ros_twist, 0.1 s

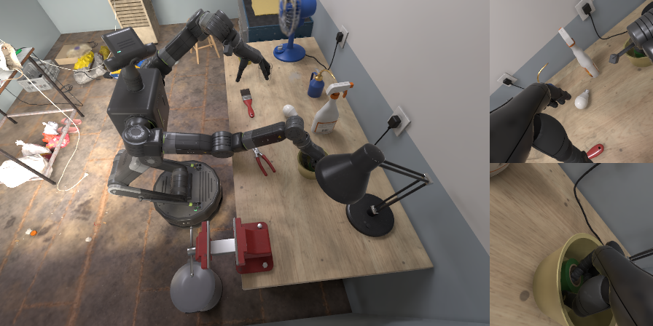R 729 -321 927, -9 -23 -97, 98 -18 -5, 3, tips 16 34 124, 16 57 125, 6 46 62, -10 43 56, -22 42 50. L 516 -37 1182, 0 0 -100, -100 0 0, 96, tips 15 12 123, 21 -106 124, 4 -106 125, -13 -107 122, -28 -104 102. Camera 432 -796 1733, 2 54 -84, 99 -10 -4

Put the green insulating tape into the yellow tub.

right_twist: {linear: {x: 0.005, y: 0.000, z: -0.002}, angular: {x: 0.00, y: 0.00, z: 0.00}}
right_gripper: {position: 0.000}
right_thumb: {thumb_x: 0.000, thumb_y: 0.000, thumb_z: 0.000}
right_index: {index_x: 0.000, index_y: 0.000, index_z: 0.000}
right_middle: {middle_x: 0.000, middle_y: 0.000, middle_z: 0.000}
right_ring: {ring_x: 0.000, ring_y: 0.000, ring_z: 0.000}
right_little: {little_x: 0.000, little_y: 0.000, little_z: 0.000}
left_twist: {linear: {x: 0.000, y: 0.000, z: 0.000}, angular: {x: 0.00, y: 0.00, z: 0.00}}
left_gripper: {position: 0.096}
left_thumb: {thumb_x: 0.000, thumb_y: 0.000, thumb_z: 0.000}
left_index: {index_x: 0.000, index_y: 0.000, index_z: 0.000}
left_middle: {middle_x: 0.000, middle_y: 0.000, middle_z: 0.000}
left_ring: {ring_x: 0.000, ring_y: 0.000, ring_z: 0.000}
left_little: {little_x: 0.000, little_y: 0.000, little_z: 0.000}
